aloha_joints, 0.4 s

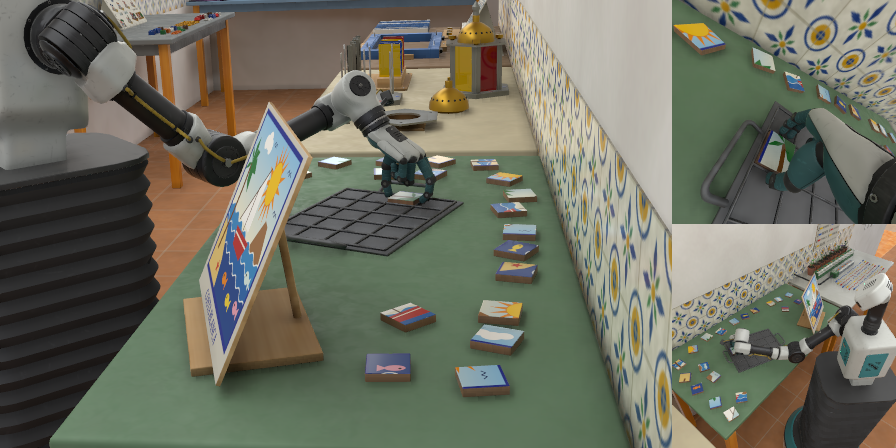R joints 44 -1 67 -35 -90 63, 611 -317 823, 0 0 -100, 38 -92 0, 64, tips 15 7 124, 24 86 125, 7 86 125, -10 41 61, -22 40 55. Torso joints 284. Base. Camera -533 -1689 1341, 55 78 -31, 81 -59 -4
[0.767, -0.017, 1.162, -0.605, -1.567, 1.101, 0.67, 0.015, 0.007, 0.124, 0.024, 0.086, 0.125, 0.007, 0.086, 0.125, -0.010, 0.041, 0.061, -0.022, 0.040, 0.055, 0.284, 0.000, 0.000, 0.000]

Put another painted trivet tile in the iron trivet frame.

[0.838, 0.033, 1.152, -0.564, -1.616, 1.064, 0.67, 0.015, 0.008, 0.124, 0.024, 0.086, 0.125, 0.007, 0.087, 0.125, -0.010, 0.041, 0.063, -0.022, 0.040, 0.058, 0.284, 0.000, 0.000, 0.000]
